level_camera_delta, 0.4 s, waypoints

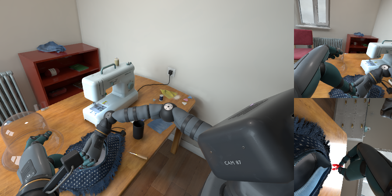R -229 587 372, -70 69 -16, 23 1 -97, 0, tips 14 39 123, 17 55 125, 6 45 63, -10 43 56, -22 41 51. L -206 355 269, 9 61 79, 85 36 -37, 96, tips 15 12 123, 21 -106 124, 4 -106 125, -13 -107 122, -28 -104 102. Camera 686, 4 54 84, 100 -7 0

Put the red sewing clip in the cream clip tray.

R510450520492512504500t508527487i505474486m500499500r500499500l501499500 L500500500500500500500
